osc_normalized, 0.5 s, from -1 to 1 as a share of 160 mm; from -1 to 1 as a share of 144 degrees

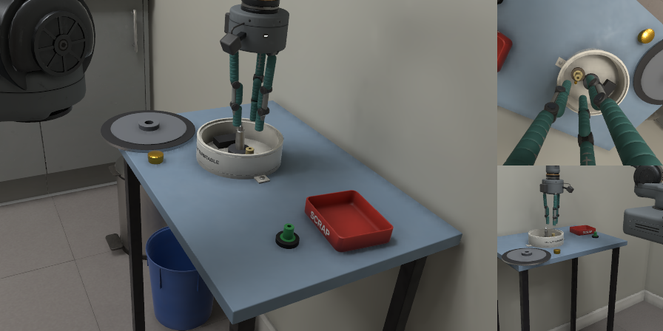R 597 163 102, 0 0 -100, -96 28 0, 34. Camera 161 -579 477, 45 75 -48, 88 -48 7

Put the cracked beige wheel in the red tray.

[0.011, -0.014, -0.004, -0.001, 0.000, -0.008, 0.47]
